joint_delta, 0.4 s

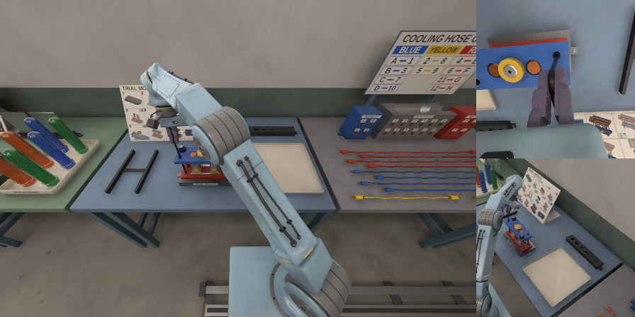R joints -46 44 -9 50 -28 128 -12, 467 422 237, -33 -3 -94, -11 99 0, 5. Torso joints 430. Base. Head 0 47. Camera 20 185 617, 68 0 -73, 0 -100 0

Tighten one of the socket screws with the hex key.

R497531561436315603194495 B500500500 E499500
